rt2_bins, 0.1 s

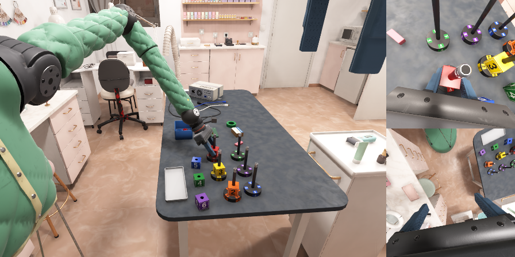R 642 19 607, 0 0 -100, 0 100 0, 110. L 552 657 46, 57 -20 -80, -33 -95 0, 40. Camera 509 -239 642, -6 88 -47, 100 6 -1

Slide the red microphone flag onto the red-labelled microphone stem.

0 128 128 128 128 128 128 0 128 128 127 128 128 128 112
